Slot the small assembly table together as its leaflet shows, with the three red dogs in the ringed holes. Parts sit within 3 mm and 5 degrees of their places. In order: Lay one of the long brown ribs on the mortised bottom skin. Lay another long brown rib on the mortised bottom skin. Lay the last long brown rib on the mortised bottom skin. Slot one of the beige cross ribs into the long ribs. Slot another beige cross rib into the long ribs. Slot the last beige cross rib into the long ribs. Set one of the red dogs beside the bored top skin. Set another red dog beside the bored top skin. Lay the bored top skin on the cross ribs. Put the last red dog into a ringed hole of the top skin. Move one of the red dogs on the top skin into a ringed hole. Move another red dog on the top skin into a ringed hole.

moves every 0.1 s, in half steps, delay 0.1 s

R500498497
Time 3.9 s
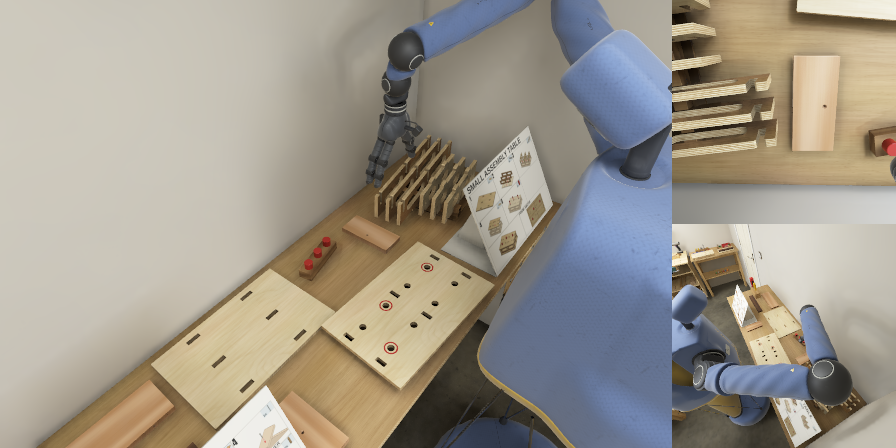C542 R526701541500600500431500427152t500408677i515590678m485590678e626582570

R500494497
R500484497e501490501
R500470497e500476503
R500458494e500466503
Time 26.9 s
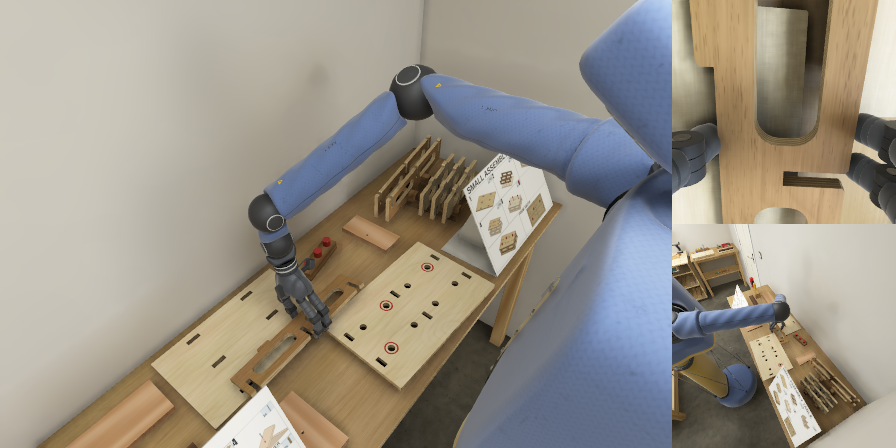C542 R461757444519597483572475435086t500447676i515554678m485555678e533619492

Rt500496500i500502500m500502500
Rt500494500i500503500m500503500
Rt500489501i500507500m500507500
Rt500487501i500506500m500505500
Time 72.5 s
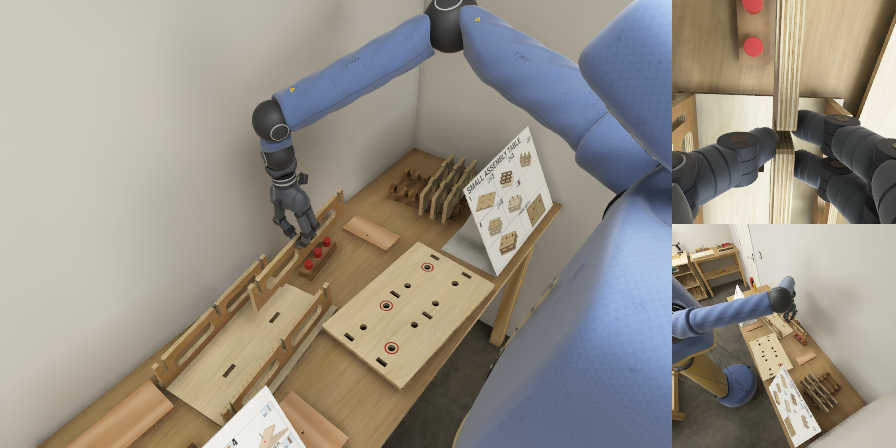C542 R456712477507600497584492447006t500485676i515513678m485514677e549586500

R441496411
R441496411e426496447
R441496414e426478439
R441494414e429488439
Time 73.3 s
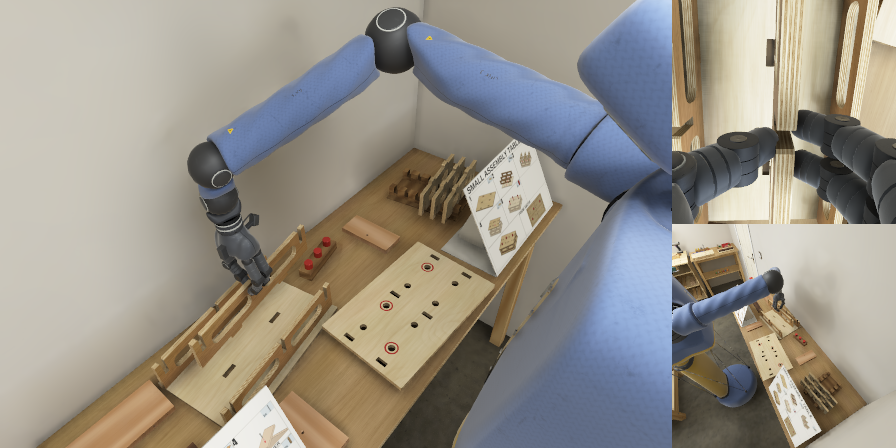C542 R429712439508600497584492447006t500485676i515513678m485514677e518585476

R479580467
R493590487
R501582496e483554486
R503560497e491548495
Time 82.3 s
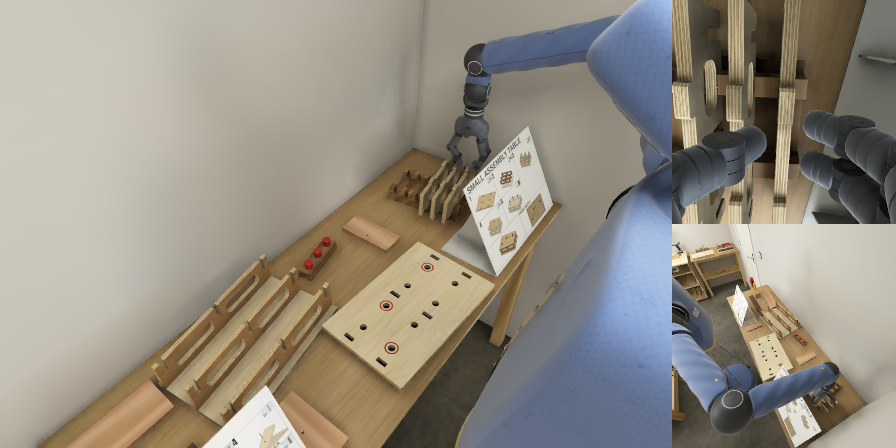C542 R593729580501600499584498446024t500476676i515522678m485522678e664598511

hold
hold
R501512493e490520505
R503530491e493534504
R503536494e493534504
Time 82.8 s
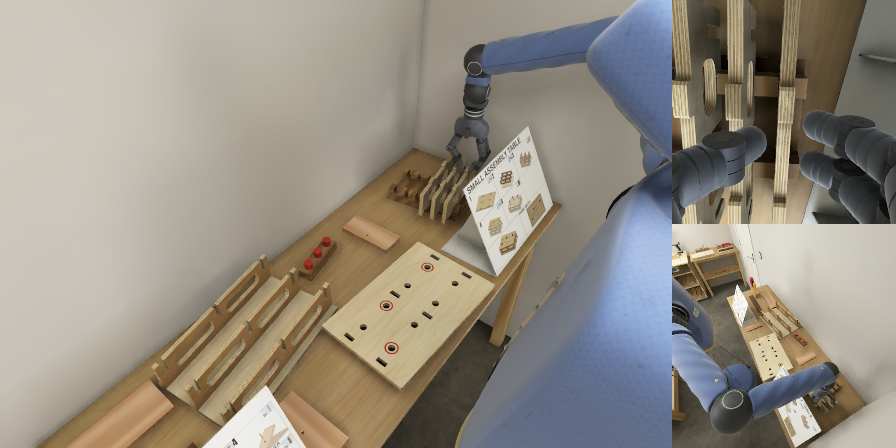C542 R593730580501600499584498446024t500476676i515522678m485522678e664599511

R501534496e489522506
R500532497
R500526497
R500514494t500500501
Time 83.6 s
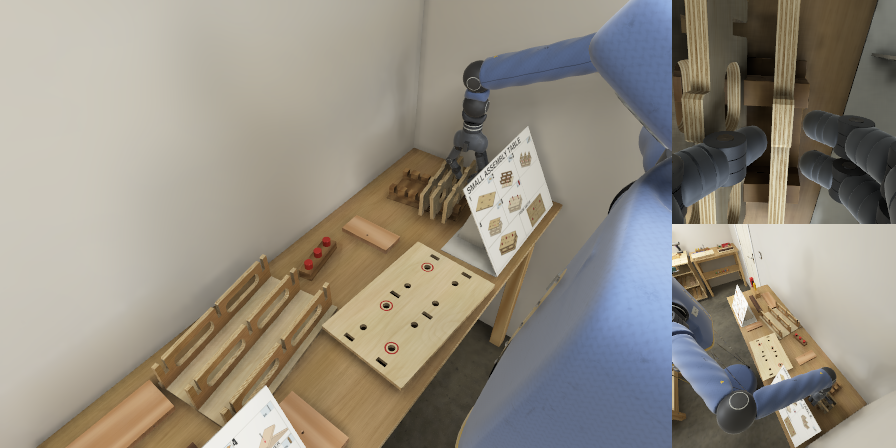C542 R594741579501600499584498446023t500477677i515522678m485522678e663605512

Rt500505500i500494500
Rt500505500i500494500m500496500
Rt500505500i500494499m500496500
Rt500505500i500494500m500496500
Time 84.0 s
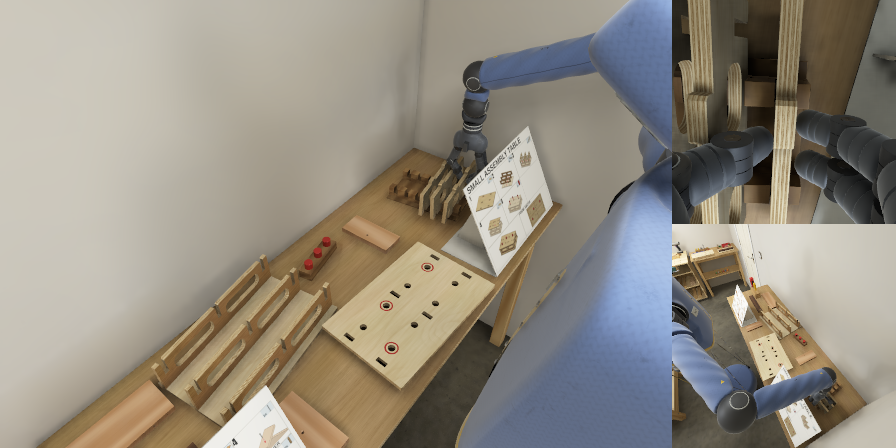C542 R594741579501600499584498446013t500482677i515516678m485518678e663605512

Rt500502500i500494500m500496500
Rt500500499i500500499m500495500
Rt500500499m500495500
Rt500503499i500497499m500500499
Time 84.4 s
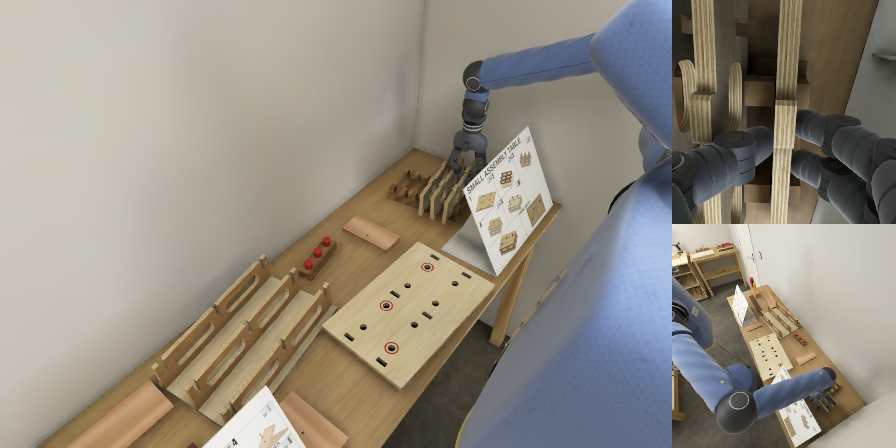C542 R594741579501600499584498446010t500482677i515514678m485514678e663605512

Rt500513495i500489497m500494497
Rt500522491i500482494m500487494
Rt500528486i500477490m500480491
R500492497
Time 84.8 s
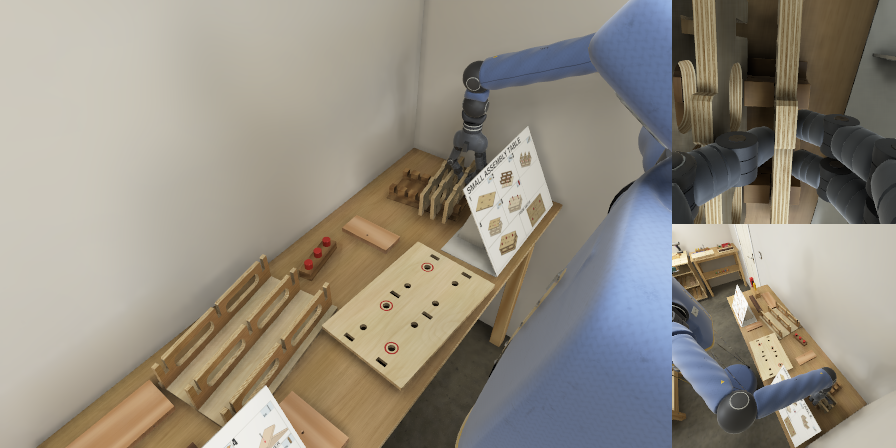C542 R594741579501600499584498446006t500485676i515513678m485514678e663605512

R500474497t500526487
R500450497
R500422497
R497402494
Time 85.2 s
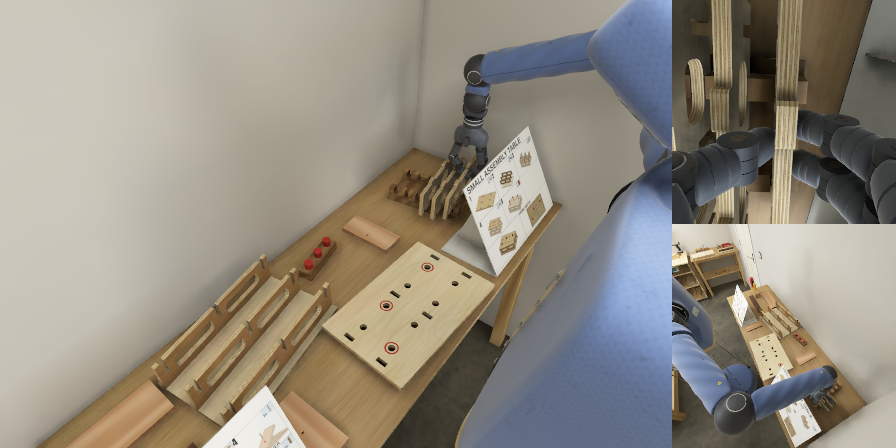C542 R593734579501600499584499446006t500485676i515513678m485513678e664604511

R485402478500504500500
R471416461499508499500e503472497
R454450438499512499500
R440480421499516499500
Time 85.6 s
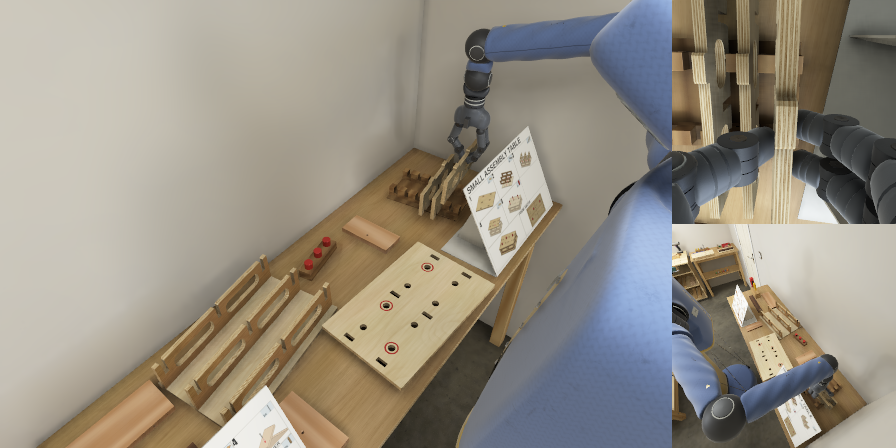C542 R589715573501600500582499443006t500485676i515513678m485513677e669597509

R435496414499518499500
R434498413497518500500e471500511
R434496413497518500500e473498511
R432494412497518500500e466500512
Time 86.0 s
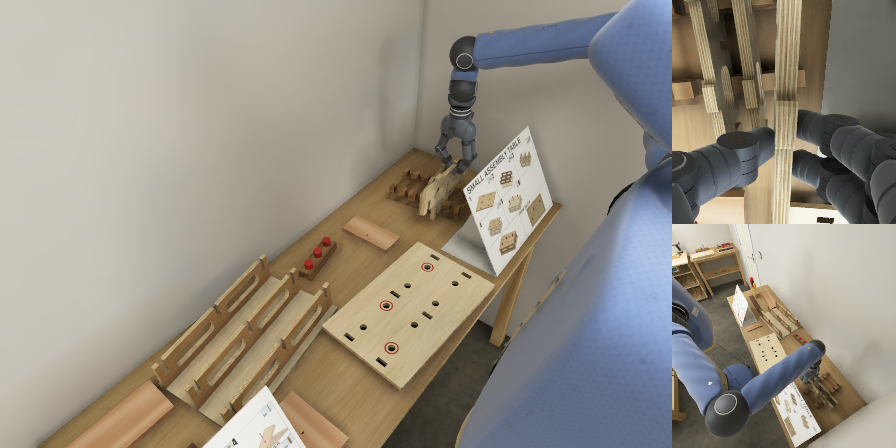C542 R573715553502600499572498431006t500485676i515513678m485513677e665596510

R434496413497518500500e466500512
R432496414499518501500e464502512
R430496417499518501500e457502514
R430498417496518502500e451502514
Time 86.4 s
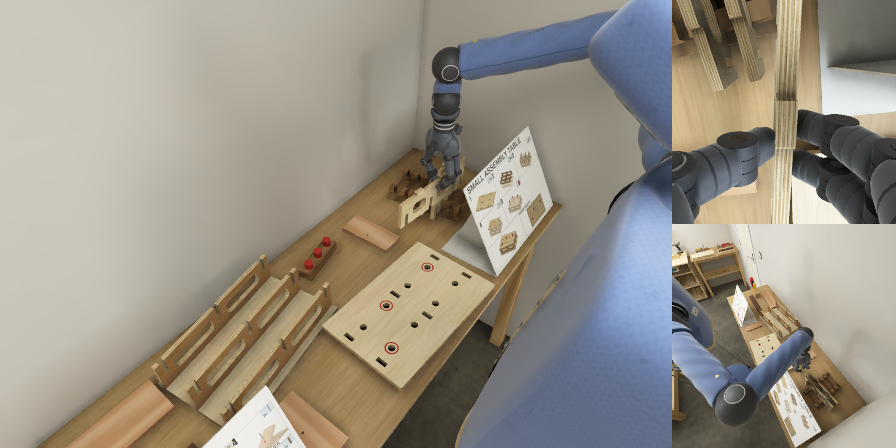C542 R560715537501600499563498422006t500485676i515513678m485513677e659596512

R430496417496518502500e448502514
R430496420499518501500e441504513
R427496420499518501500t500525487i500477489e435498513
R427496420497516500500e425480512
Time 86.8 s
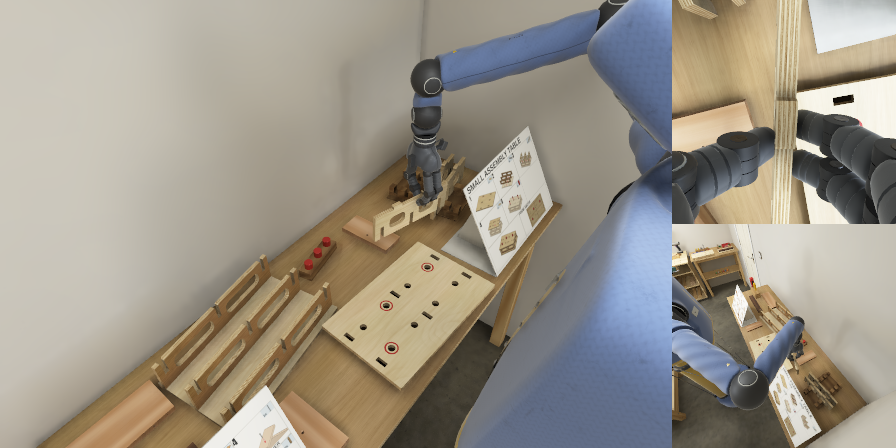C542 R543715519501600498551498414006t500485676i515513678m485513677e647595516

R425494422499516501500e420474510
R424496423499518501500
R424494426499518501500
R424496426499518501500
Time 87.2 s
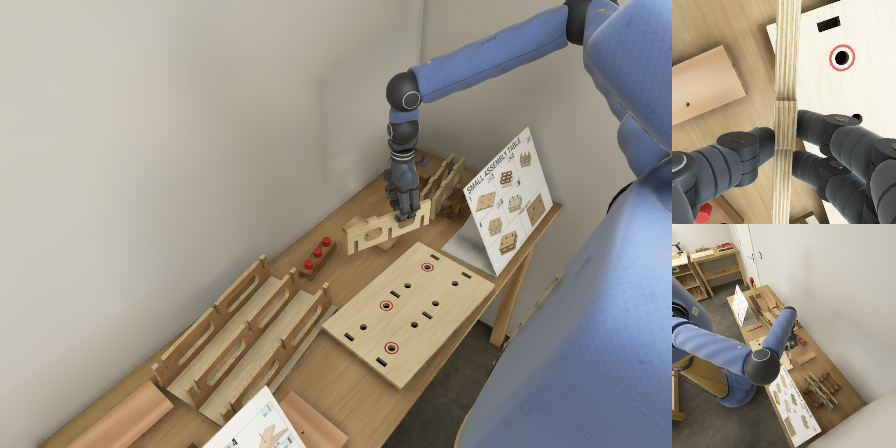C542 R526715503500600497539497408006t500485676i515512678m485513677e628592518

R426498424499518501500e417506501
R426496424499518501500e416502498
R423496425499518501500e418506497
R423496425499516501500e412510491
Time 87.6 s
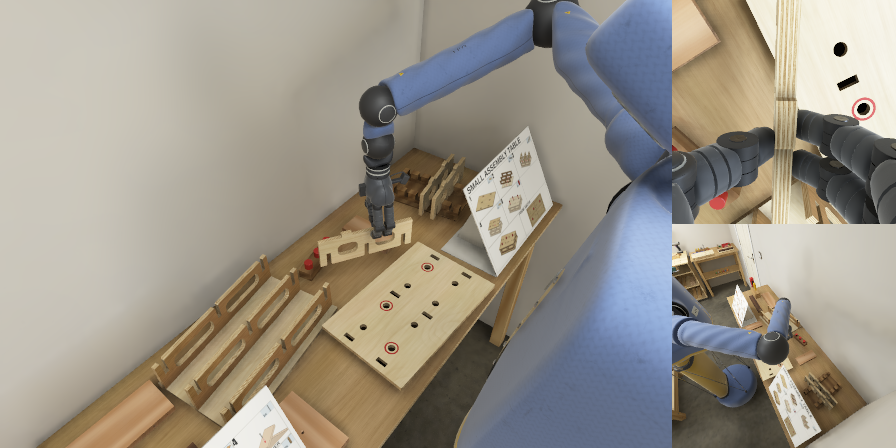C542 R509715486500600497526497404006t500485676i515512678m485513677e609592519

R423496425499516501500e412510489
R426496424499518501500e416512487
R426494424499518501500e415512483
R424496423499518501500e406494475
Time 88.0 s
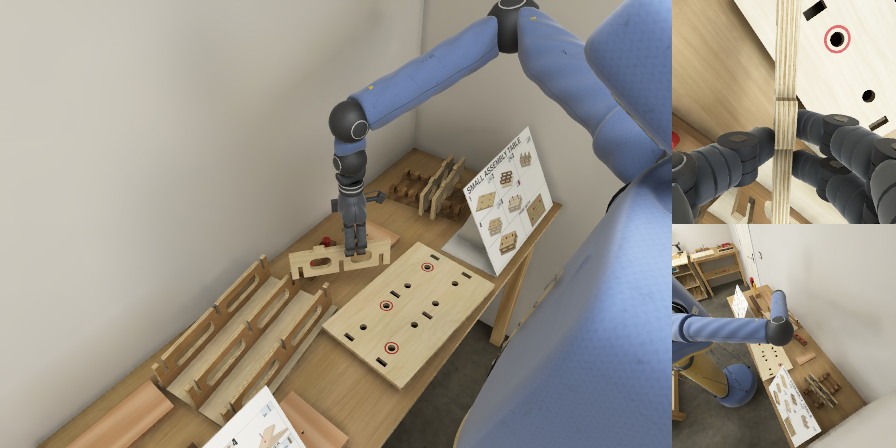C542 R492715470499600496513496401006t500485676i515512678m485513677e588594516

R423498425499518501500e406476469
R424496426499518501500e408488466
R424496426499518501500e417508469
R424496426499518501500e415516464
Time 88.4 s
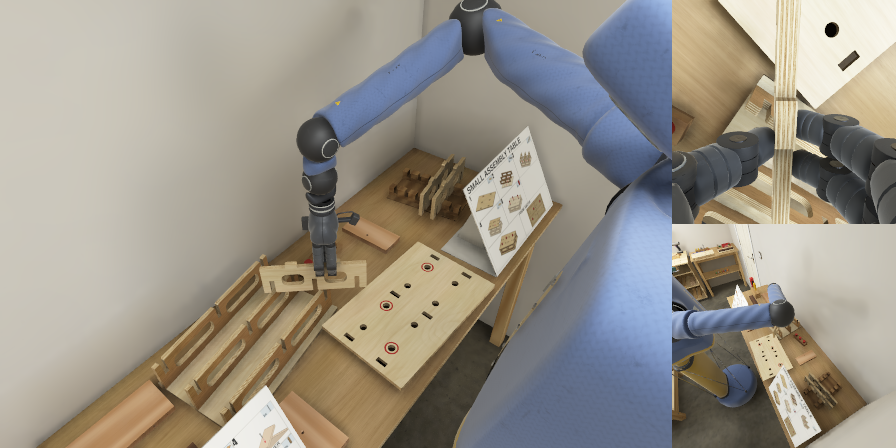C542 R475715454499600495499495400006t500485676i515512678m485513677e566591509

R426496424499516501500e420514463
R426496424500516503500
R423496425501518501500
R423496425500518500500t500525488i500476488m500481492
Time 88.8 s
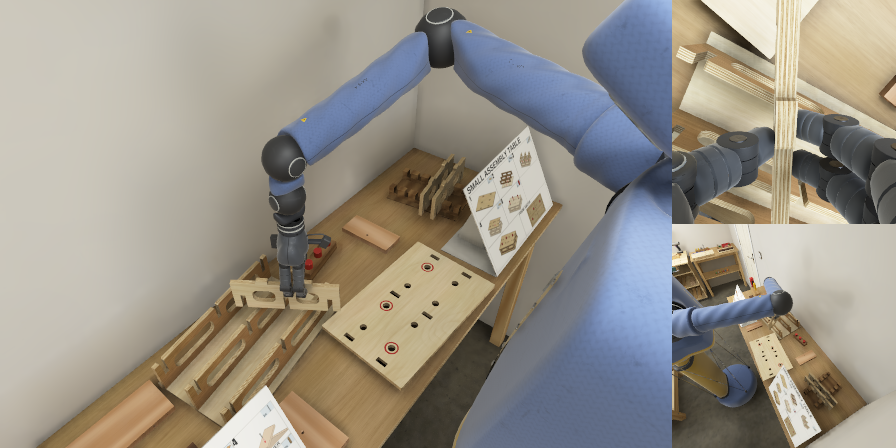C542 R458715438498600495486495401006t500485676i515512678m485513677e546593500

R424498423499518501500e423514447
R426498424500518503500
R426496424500518503500e424496437
R423496425499518501500e424482432
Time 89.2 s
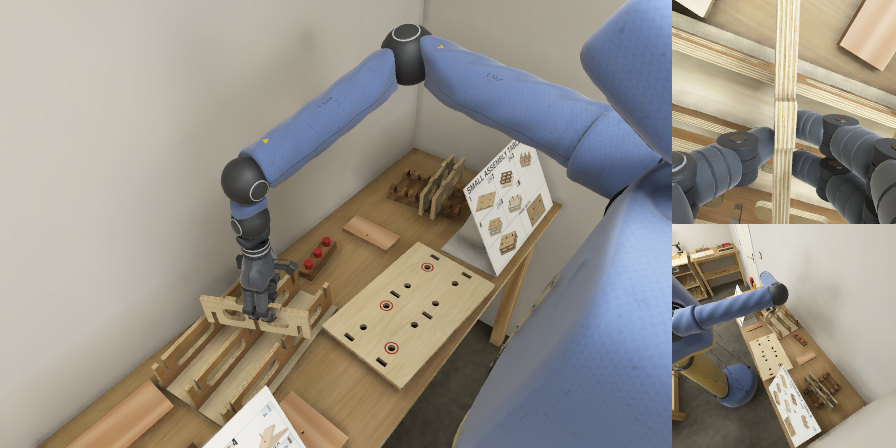C542 R440715421497600495472494404006t500485676i515512678m485513678e528596487

R423496425500516503500e427492429
R423496425500518503500e431510427
R424498426500518503500e437518430
R424496426499518501500e437522424
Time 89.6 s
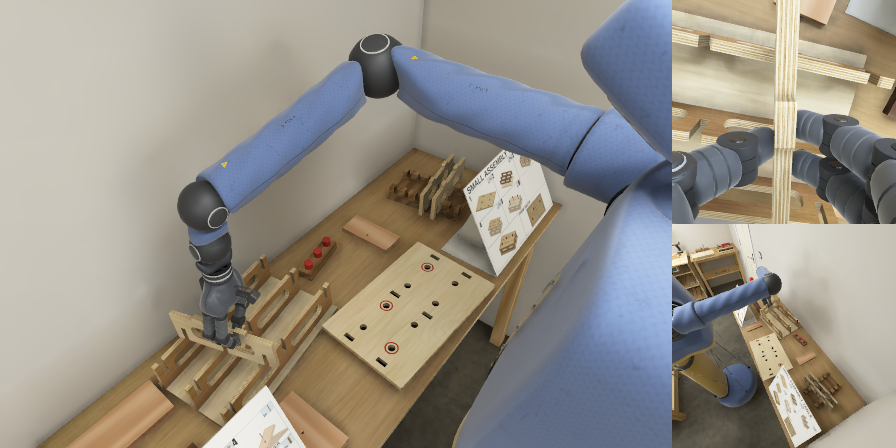C542 R423715405496600495459494409006t500485676i515512678m485513678e511594471

R427496429499516501500e441516423
R434502433500514503500
R455510452500512503500
R477520472
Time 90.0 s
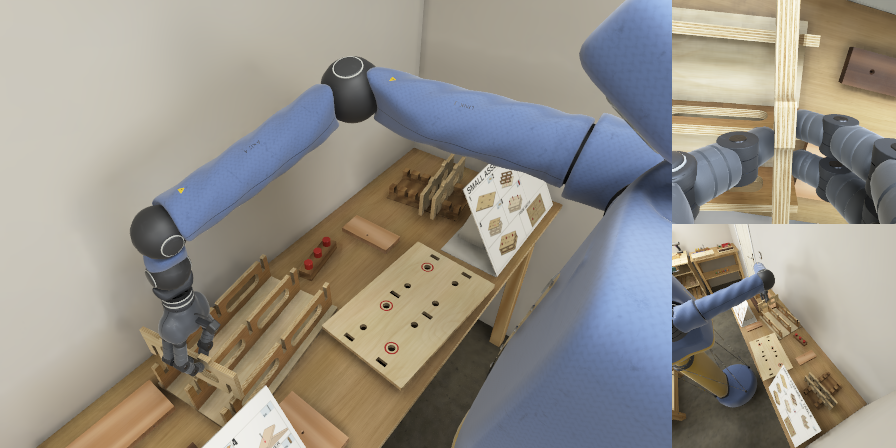C542 R407716389496600495447493415006t500485676i515512678m485513678e497599452

R493514490501502501500
hold
R503496500
R503498500500500503500
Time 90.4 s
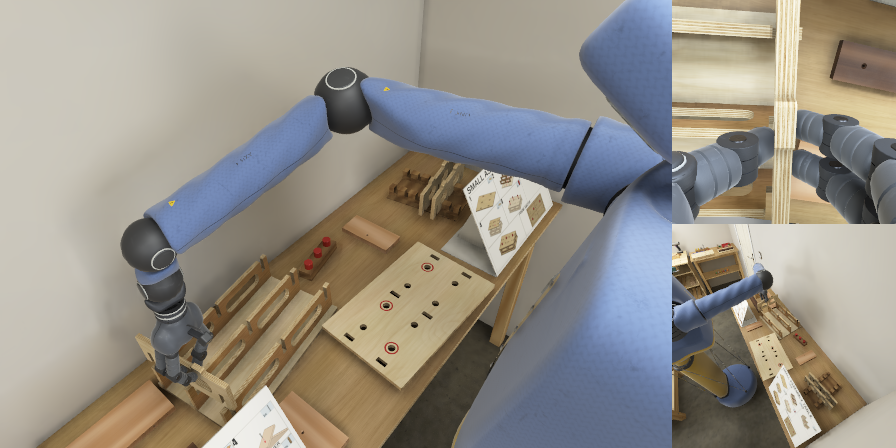C542 R405718388496600495446494416006t500485676i515512678m485513678e495600450

R501498499
hold
hold
hold
R503496500
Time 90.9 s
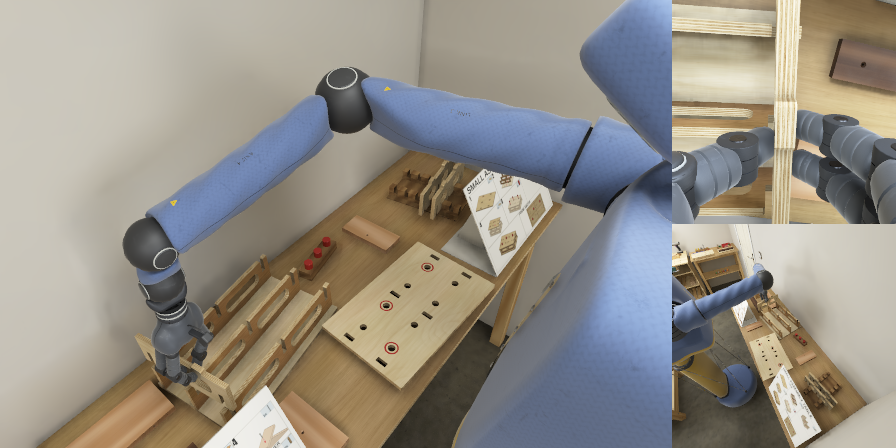C542 R405718388495600495447493416006t500485676i515512678m485513678e495601450

R504498501
R504498501
hold
hold
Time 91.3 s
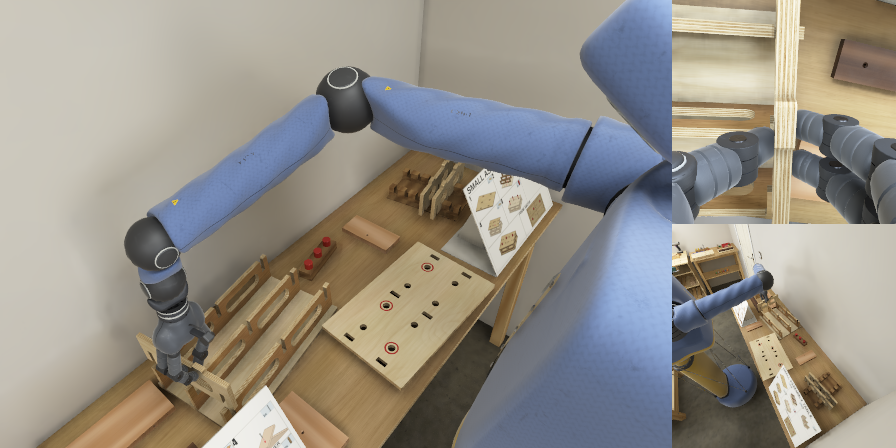C542 R406719389495600495447493416006t500485676i515512678m485513678e496601451

hold
R501500496500502500500
R504504493500504500500
R503508494
R503510497501502501500
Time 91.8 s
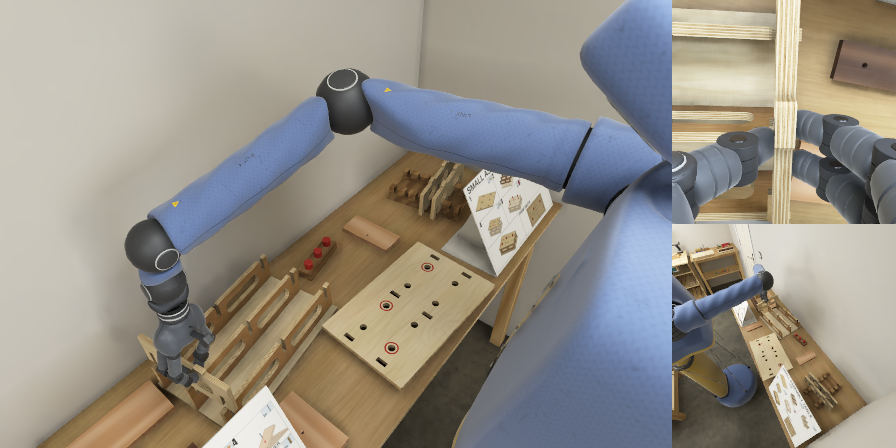C542 R406720388495600495445493417006t500485676i515512678m485513678e496601451

R501512499
R501514499
R501518499
R501520499
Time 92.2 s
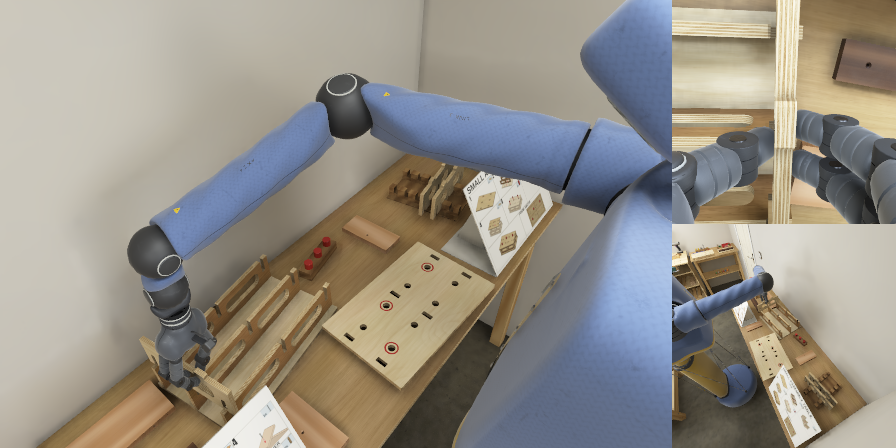C542 R406723388494600496444493417006t500485676i515512678m485513678e495604450

R501520499
R501520499
R503520500
R503518500
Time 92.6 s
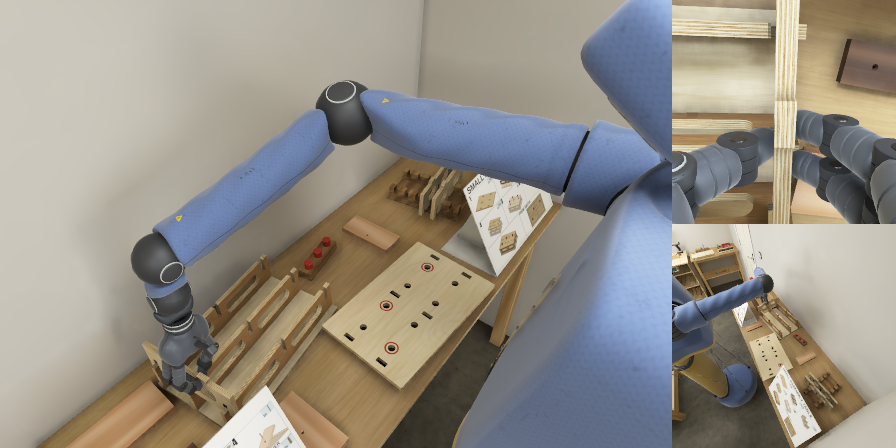C542 R406728388495600496445493417006t500485676i515512678m485513678e495607450

R501514501t500524488i500475487m500481491
R501510501
R501512501
R501514499
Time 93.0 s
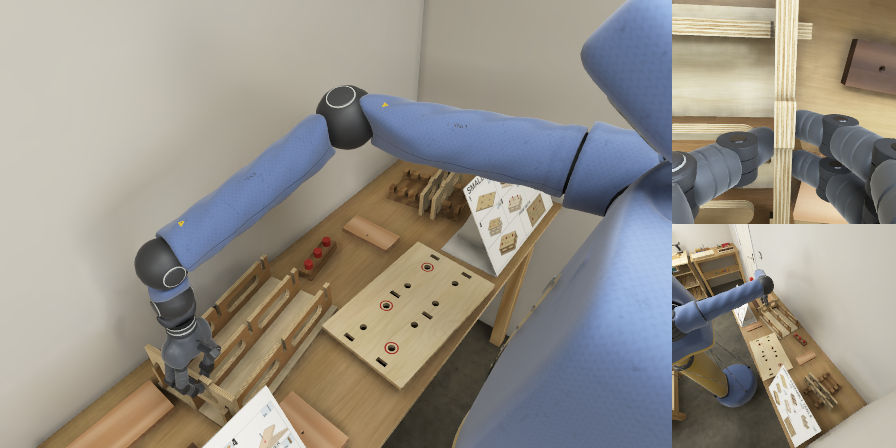C542 R406731388494600496445493417006t500485676i515512678m485513677e495609450

R501522499
R501524499
R500524497
R500522497
